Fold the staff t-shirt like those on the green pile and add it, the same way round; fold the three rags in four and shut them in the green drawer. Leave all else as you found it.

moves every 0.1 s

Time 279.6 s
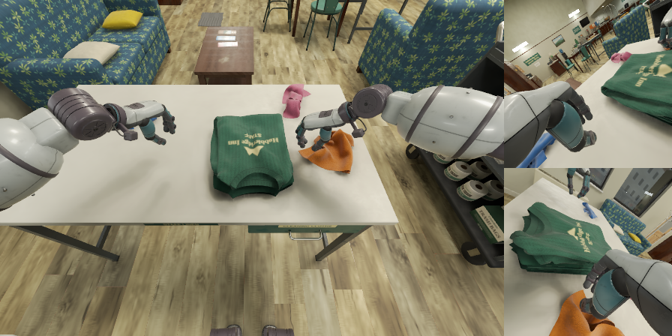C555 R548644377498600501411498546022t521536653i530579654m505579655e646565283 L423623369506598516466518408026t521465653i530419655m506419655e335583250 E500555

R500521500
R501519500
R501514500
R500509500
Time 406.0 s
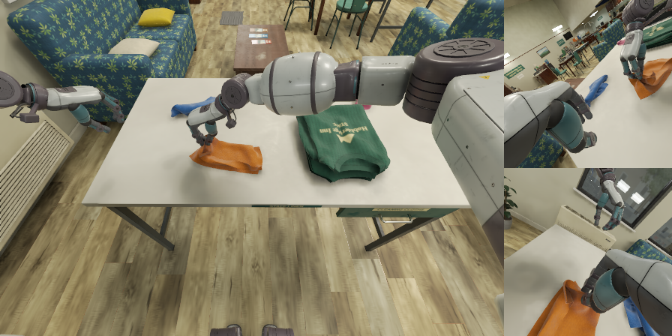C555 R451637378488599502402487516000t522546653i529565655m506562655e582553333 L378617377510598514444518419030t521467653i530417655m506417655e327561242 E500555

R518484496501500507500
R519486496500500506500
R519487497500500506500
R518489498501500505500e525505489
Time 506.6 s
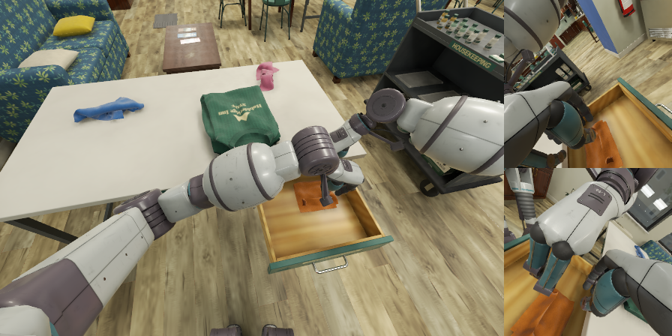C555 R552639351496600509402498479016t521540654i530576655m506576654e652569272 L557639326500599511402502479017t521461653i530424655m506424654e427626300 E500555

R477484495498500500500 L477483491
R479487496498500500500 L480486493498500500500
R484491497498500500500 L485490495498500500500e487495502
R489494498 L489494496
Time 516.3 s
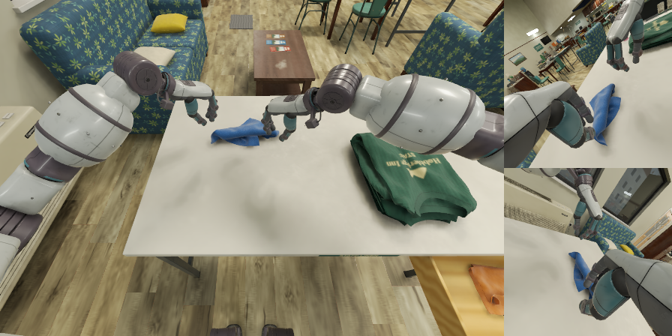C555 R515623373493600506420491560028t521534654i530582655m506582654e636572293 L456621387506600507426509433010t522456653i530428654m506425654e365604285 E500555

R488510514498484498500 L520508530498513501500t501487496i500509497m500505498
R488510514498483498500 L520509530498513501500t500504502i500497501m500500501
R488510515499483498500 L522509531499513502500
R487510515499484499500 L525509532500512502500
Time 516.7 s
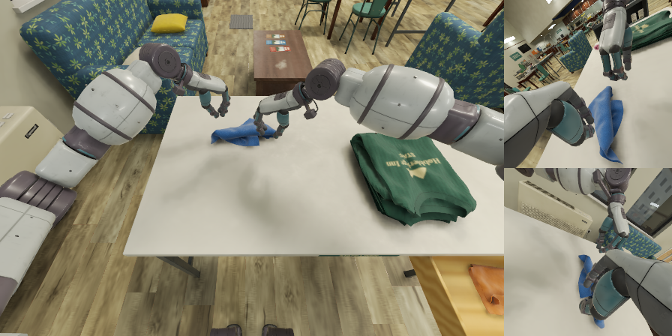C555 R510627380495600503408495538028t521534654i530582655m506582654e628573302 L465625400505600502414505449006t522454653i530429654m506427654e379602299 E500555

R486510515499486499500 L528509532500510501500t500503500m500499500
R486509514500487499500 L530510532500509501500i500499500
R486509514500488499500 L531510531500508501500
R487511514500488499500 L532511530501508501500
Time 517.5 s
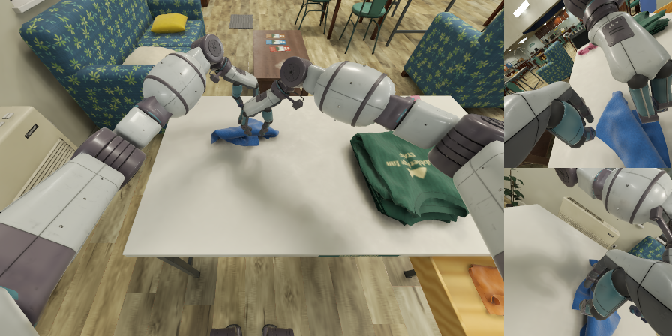C555 R498639390497600500400497502028t521534654i530582655m506582654e606579316 L491637424503600499404502473010t522457653i530427655m506426654e415595321 E500555

R495519502e491507502 L510523502
R496514500 L505516500501500500500
R498507500 L502509500
hold
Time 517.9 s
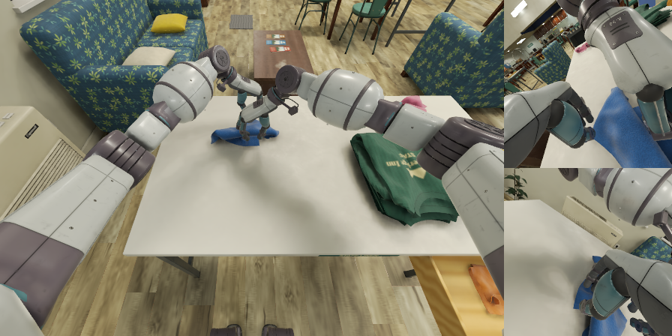C555 R496645391498600500400498500028t521534654i530582655m506582654e603582317 L494645425502600500403502474010t522457653i530427655m506426654e419597321 E500555

hold
hold
hold
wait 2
R501499501
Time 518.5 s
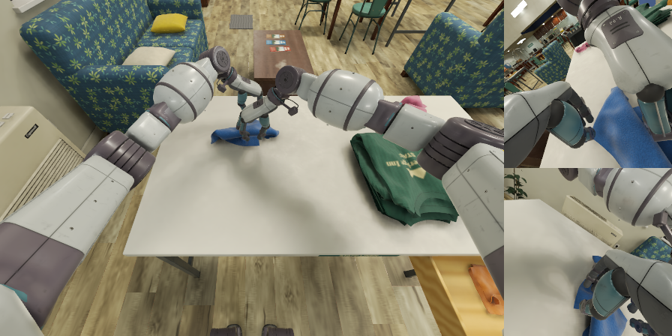C555 R496645391498600500400498500028t521534654i530582655m506582654e604582317 L494645425502600500404502474010t522457653i530427655m506426654e419597321 E500555

hold
R500499500
hold
hold
R500503500 L500503500
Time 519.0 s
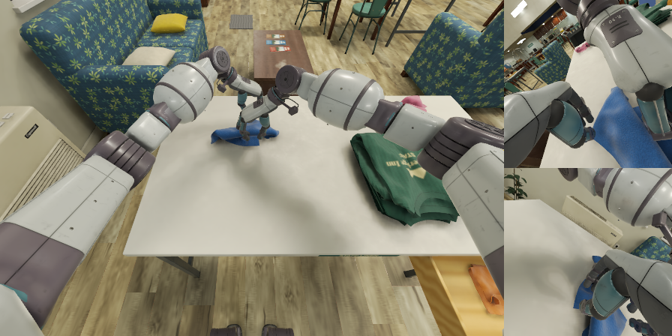C555 R496645391498600500400498500028t521534654i530582655m506582654e604582317 L494645425502600500404502474010t522457653i530427655m506426654e419597321 E500555

R500506500 L500506499
R499510500 L499510498
R499511500 L499511498
R499511500 L499511498
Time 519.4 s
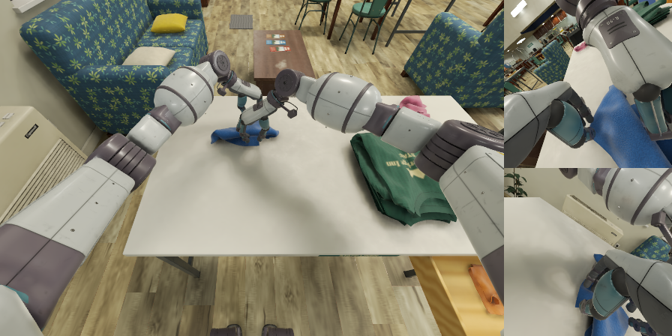C555 R496648391498600500400498500028t521534654i530582655m506582654e603584316 L493649424502600500404502474010t522457653i530427655m506426654e419599320 E500555

R499510500 L500509499
R499507500 L500507499
R500505500 L500505499
L500503499
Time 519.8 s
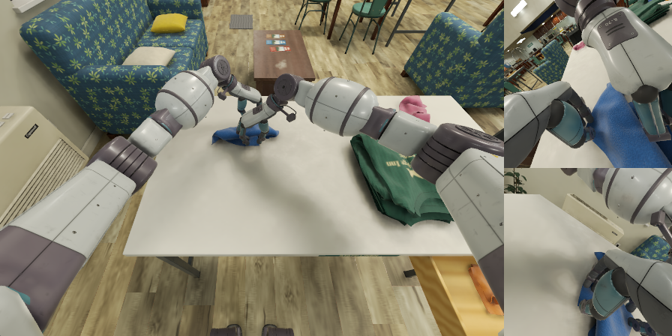C555 R496652391498600500400498500028t521534654i530582655m506582654e602585316 L493652423502600500404502474010t522457653i530427655m506426654e419600319 E500555

hold
R499500500 L500500500
hold
hold
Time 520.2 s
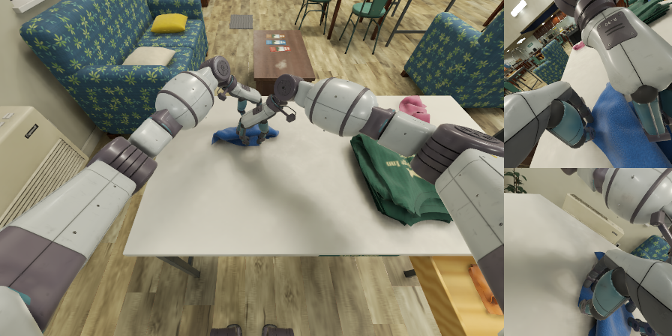C555 R496652391498600500400498500028t521534654i530582655m506582654e602585316 L493652423502600500404502474010t522457653i530427655m506426654e419600319 E500555

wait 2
R500501500 L500501500
R500502500 L500502500
R500503500 L500503500
R500504500 L500504500
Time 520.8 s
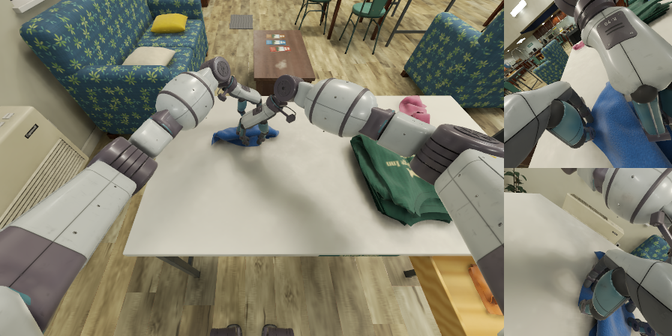C555 R496653391498600500400498500028t521534654i530582655m506582654e602586316 L493653423502600500404502474010t522457653i530427655m506426654e419600319 E500555

R500504500 L500504500
L500504500
L500504501
Rt500501499 L500504501
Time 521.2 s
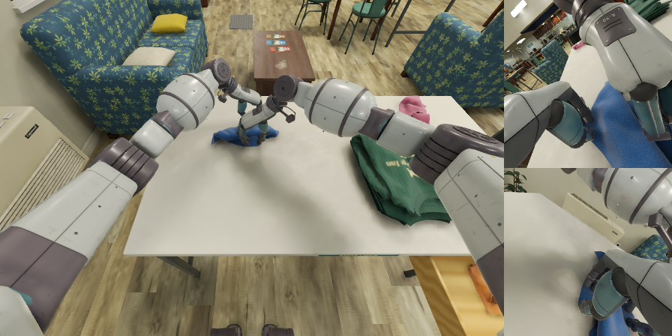C555 R496653392498600500400498500028t521534653i530582655m506582654e601586316 L493654424502600500404502474010t522457653i530427655m506427654e420601320 E500555

R499504500t500505500i500496500m500496500 L500505501
R498504500i500495500m500495500
R497504500i500495500m500495500 Lt499500500
R497504501t501507500i500495500m500495500
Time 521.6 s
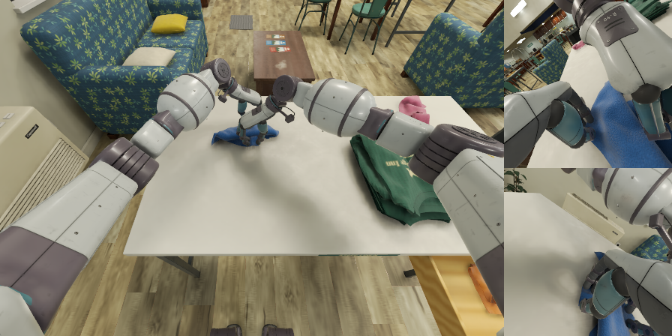C555 R495653392498600500400498500021t521535654i530577655m506577654e601586317 L493654424502600500404502474010t522458653i530427654m506427654e420601320 E500555

R496504501t501507499i500495500m500495500 L499504501t499500500
R496504501t500508499i500495500m500495500 Lt499499501
R497504500t500507499i500495500m500495500 Li500499500
R497504500i500495500m500495500
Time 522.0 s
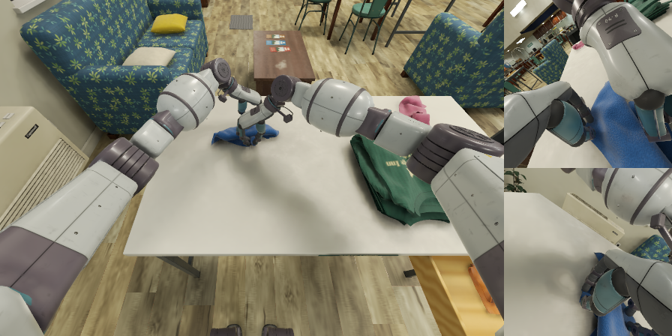C555 R494653392498600500400498500008t521542653i530571655m506571655e600586317 L493654424502600500404502474010t522457654i530427654m506427654e420601320 E500555

R497504501t500505500i500495500m500495500
R497504501t500505500i500495500m500495500
R498504501t500505500i500495500m500495500 Lt498501500
Rt500506500i500494500m500494500
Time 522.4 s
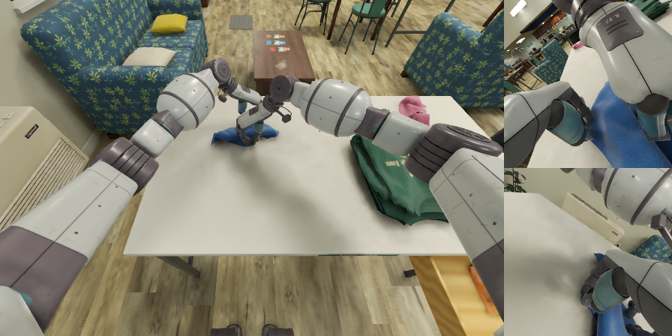C555 R493653392498600500400498500000t521545654i530566655m506566655e599586317 L493654424502600500404502474010t522457654i530427654m506427654e420601320 E500555

Rt500507499i500494499m500494499
Rt500508499
Rt500507499i500497499m500499500
Rt501511497i500493498m500498499 Lt498501499
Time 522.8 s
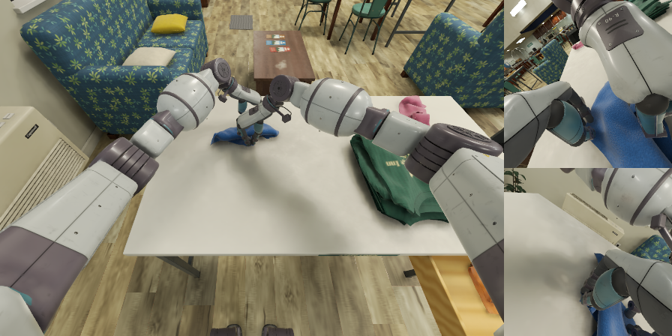C555 R492652392498600500400498500000t521547655i530565655m506562655e599586317 L493654424502600500404502474010t522457654i530427654m506427654e420601320 E500555

Rt501518494i499488496m501495498
Rt502522492i499485494m501493496
R499504500m501493497
hold
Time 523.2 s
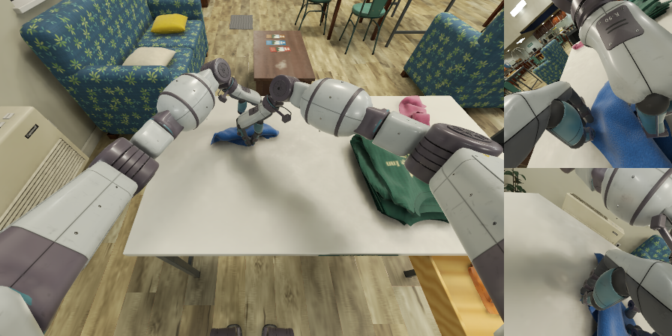C555 R492653392498600500400498500000t521548654i531563655m506561655e599586317 L493654424502600500404502474010t521457653i530427654m506427654e420601320 E500555

Lt500499500i500501500m500501500
Lt501495499i500503499m500502499
R500502497 Lt501492498i500505498
R501499492 Li500504499m500502499
R503496485 L500503500t500496499m500501500
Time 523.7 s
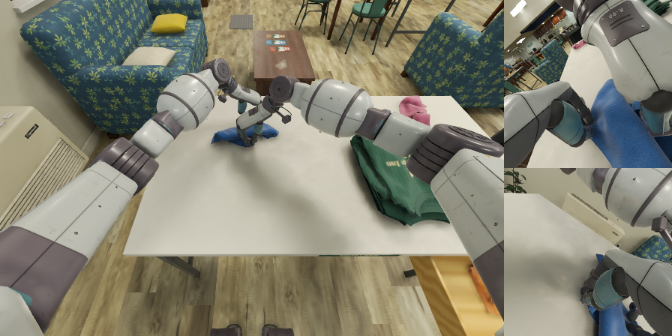C555 R492652390498600500400498500000t521548654i531563655m506561655e601586316 L493654424502600500404502474002t522452651i530431653m506429653e420601319 E500555

R506494480500501500500 Lt500499500
R509496478500503500500 Li500499500
R513499479500506500500 Lt500501501i500498501
R516500481500507500500 Lt500502501
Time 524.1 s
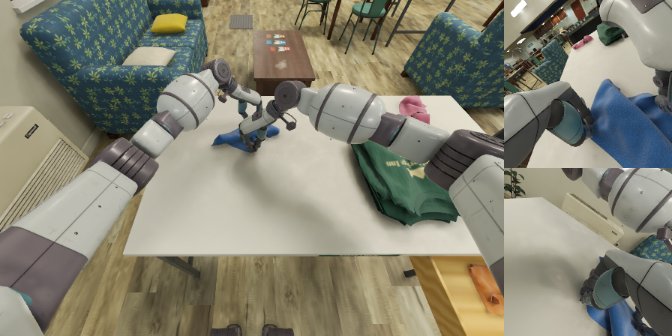C555 R496651381499600501400499505000t521548654i531563655m506561655e610586311 L493654424502600501404502474000t522451651i530431653m506429653e420601319 E500555

R518500483499506500500e525494486 Lt499503501i500498501m500499501
R519501483499506500500 Lm500500501
R518501484499506500500 Lt499503501
R518500483500506499500
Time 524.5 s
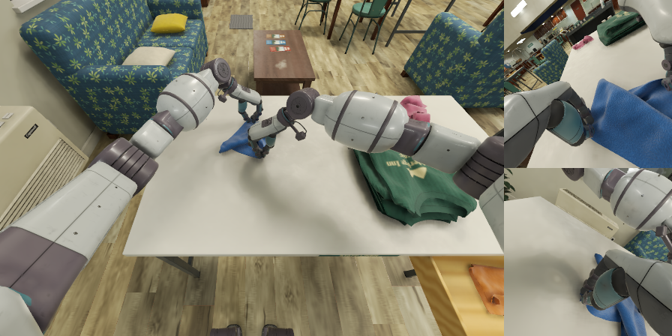C555 R504650373499600500401499514000t521548654i531563655m506561655e620584304 L493654423502600501404502474002t522452652i530430654m506429654e419601319 E500555

R517500482500507499500 Lt500503501
R516501481499508500500
R516501481499508501500
R516501481500508500500
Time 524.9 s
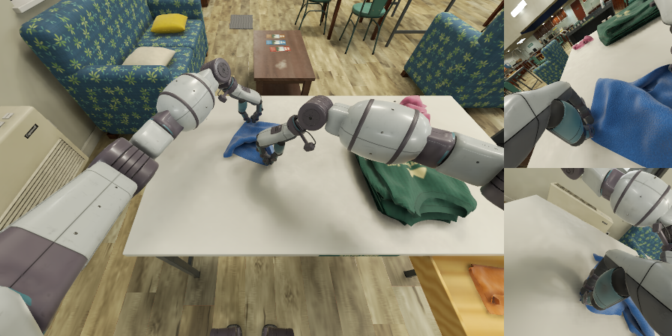C555 R511650365499600500403499525000t521548654i531563655m506561655e629582296 L494654423502600501404502474003t522453652i530430654m506430654e420601319 E500555

R516501480500509500500 Li500499501
R514501481499508500500
R512501484499507500500e515494484
R509501487500505500500
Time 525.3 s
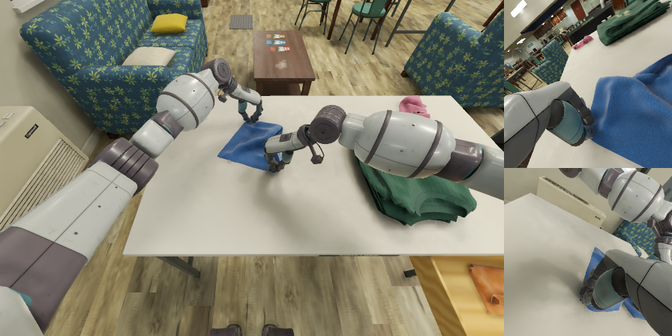C555 R517651358499600500406499535000t521548654i531563655m506561655e637581288 L493654424502600501404502474003t522453653i530430654m506429654e420601319 E500555

R507502491500504500500
R503502494
hold
hold
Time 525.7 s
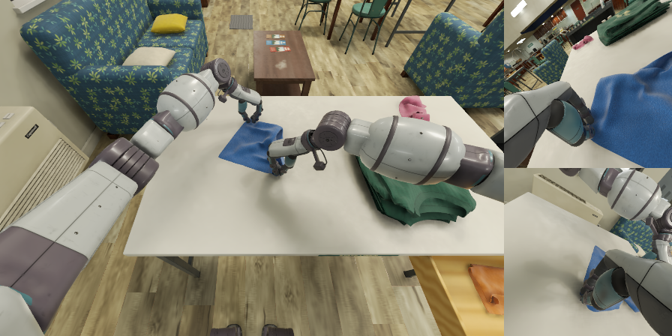C555 R519651355499600500408499540000t521548654i531563655m506561655e639580286 L494654424502600501404502474004t522454653i530430654m506429654e420601319 E500555

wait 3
R501501501
hold
R500501501
hold
hold
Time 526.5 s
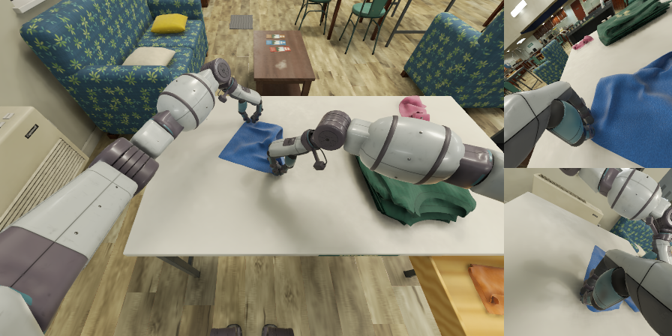C555 R519652355499600500408499540000t521548654i531563655m506561655e639581286 L494654424502600501404502474004t522454653i530430654m506429654e420601319 E500555

L499494500
L498487498t500505500i500496500m500496500
L495478495500502500500t500509500i500491500m500491500
L491475491500505500500t500511500i500489500m500489500
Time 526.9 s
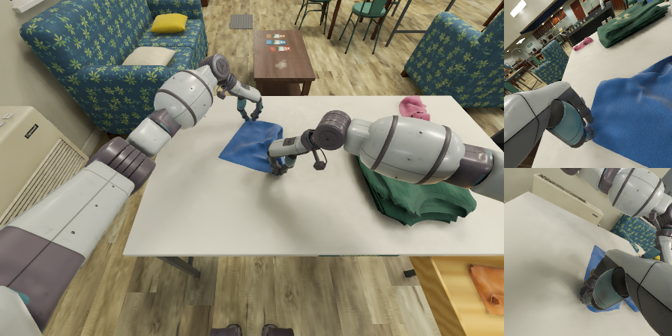C555 R519652355499600500408499540000t521548654i531563655m506561655e639580285 L493649422502600500403502475012t522458653i530426654m506426654e417600319 E500555

L485478485500508501500
L481485479500510501500
L479491475499510501500
L479493474499510501500
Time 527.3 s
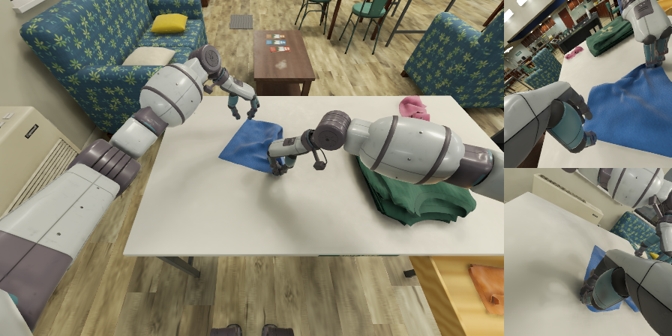C555 R519652355499600500408499540000t521548654i531563655m506561655e639581286 L485642414501600501401501488028t522466653i530418655m506418654e408600317 E500555

L479495473499509501500
L481497471499510500500
L483499469499511500500
L486500469499512500500e480502489
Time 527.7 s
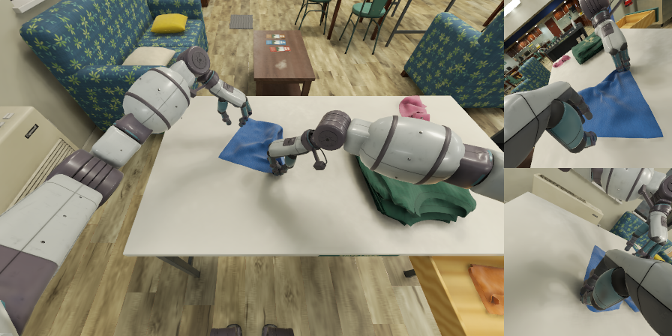C555 R519652355499600500408499540000t521548654i531563655m506561655e639581286 L477640402500600501400500503028t522466653i530418655m506418654e398602311 E500555

L488502468498513500500
L490502467498514500500
L491504466499514499500
L492504467499514499500
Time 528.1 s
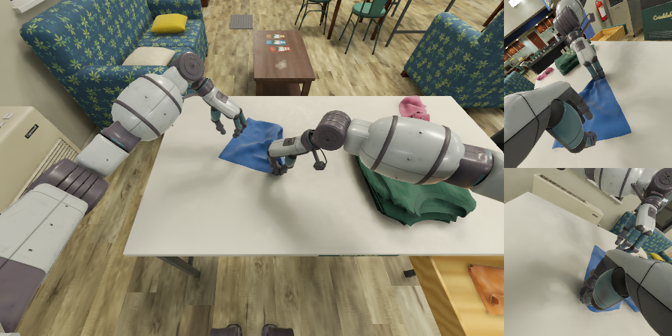C555 R519652355499600500408499540000t521548654i531563655m506561655e639581286 L473640388501600501402501522028t522466653i530418655m506418654e390604305 E500555

L493505468499514500500
L494507470498515500500
L496510478498513500500
L499511487499509499500
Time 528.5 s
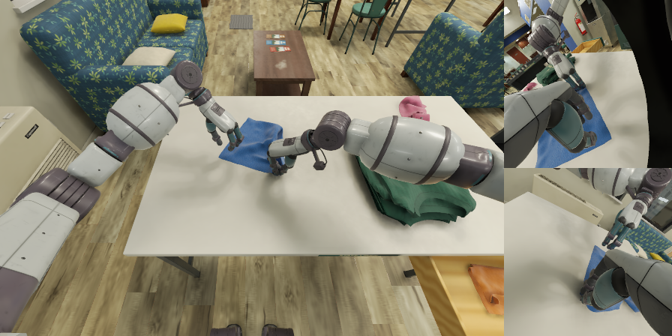C555 R519652355499600500408499540000t521548654i531563655m506561655e639581286 L470643376501600500409501541028t522466653i530418655m506418654e387606301 E500555

L500513493499505499500
L500513496499502500500
L500508499
hold
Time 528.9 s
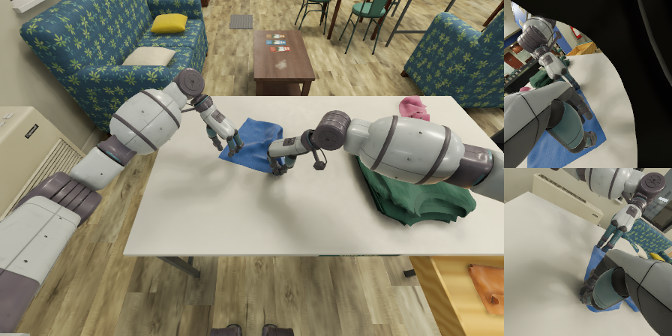C555 R519652355499600500408499540000t521548654i531563655m506561655e639581286 L470647374502600499411502546028t522466653i530418655m506418654e387608300 E500555

hold
hold
L500502500
L499504499500499500500
L499507498500498500500
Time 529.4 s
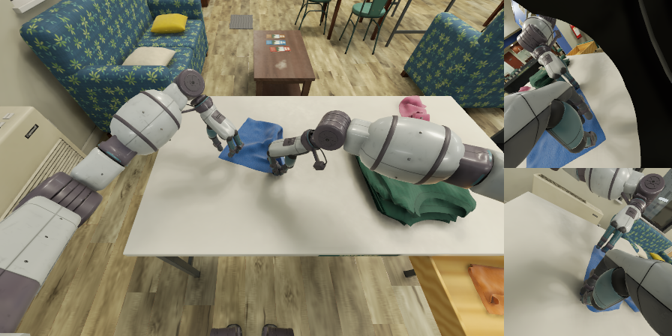C555 R519652355499600500408499540000t521548654i531563655m506561655e639581286 L470648374502600499411502545028t522466653i530418655m506418654e387608300 E500555

L499508498500497500500
L499508498500497500500
L499508498500498500500
L499506499500499500500
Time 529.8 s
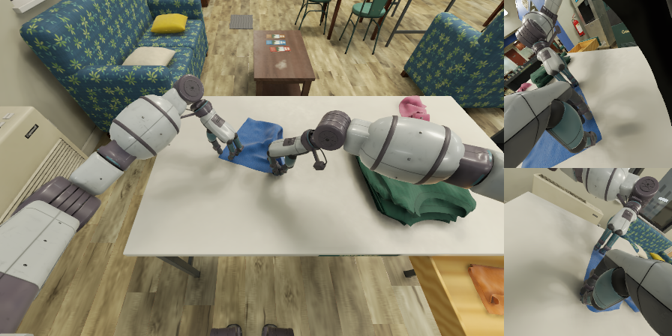C555 R519652355499600500408499540000t521548654i531563655m506561655e639581286 L470652373502600499409502542028t522466653i530418655m506418654e386610298 E500555

L499504499500499500500
hold
hold
hold
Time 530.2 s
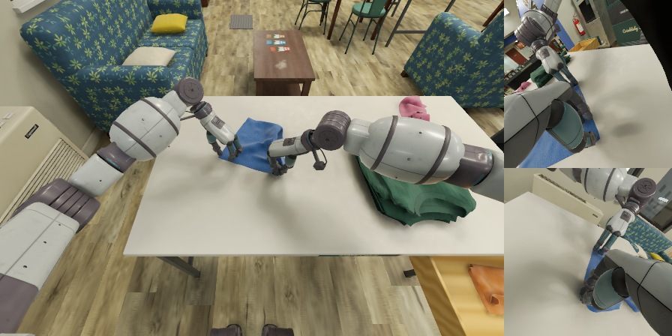C555 R519652355499600500408499540000t521548654i531563655m506561655e639581286 L469653373502600499409502541028t522466653i530418655m506418654e386610297 E500555

L500501500
L500502500
L500503500
L500503500
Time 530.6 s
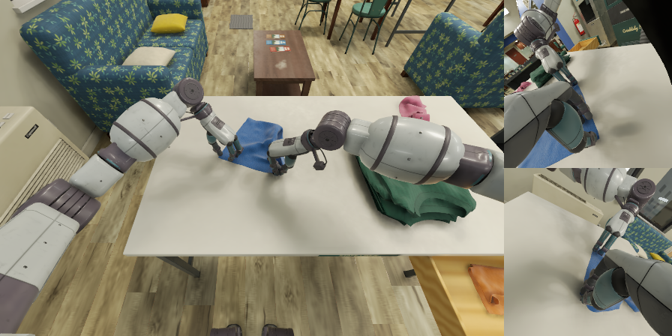C555 R519652355499600500408499540000t521548654i531563655m506561655e639581286 L469654373502600499409502541028t522466653i530418655m506418654e386611297 E500555

L500504500
L500504500
L500504500
hold
L501504500t500497500i500504500m500503500
